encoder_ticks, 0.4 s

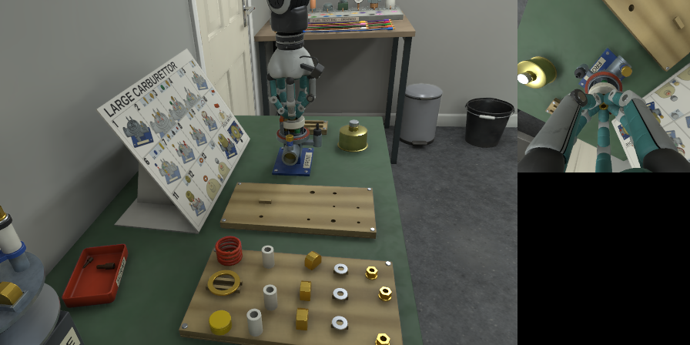R joints 16 40 83 0 57 -20, 655 -170 137, 0 0 -100, 100 7 0, 9, tips 0 -12 146, 11 -4 146, 8 9 146, -7 10 147, -12 -4 146. Torso joints 704. Base. Camera 298 615 492, 44 -74 -51, -88 -47 -7
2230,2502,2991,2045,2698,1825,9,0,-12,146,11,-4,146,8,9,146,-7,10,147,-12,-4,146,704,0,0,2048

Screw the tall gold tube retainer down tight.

2231,2502,2990,2045,2702,2251,0,0,-1,140,-4,1,136,-5,-4,134,4,-6,135,5,2,135,704,0,0,2048
